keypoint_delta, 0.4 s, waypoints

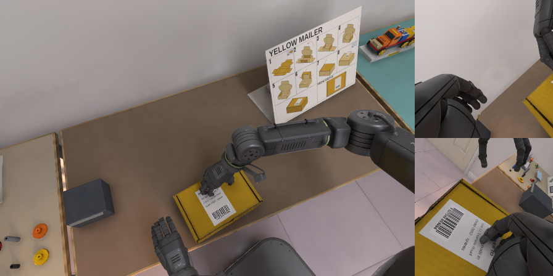R 21 697 193, 11 99 -4, -90 9 -42, 58, tips 13 8 104, 18 71 105, 4 88 105, -10 71 102, -23 73 92. L -111 654 63, -31 82 49, 35 57 -74, 60, tips 13 -3 104, 18 -75 105, 3 -75 106, -11 -76 102, -23 -78 91. Base. Camera 793, -2 89 46, 100 3 0

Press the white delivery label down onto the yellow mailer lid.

R515504510486500495521498510t500500500m499484501r500500500l500500501 L500500500502503498499497504t500500500i500500500m500500500r500500501l500500500 B500500500
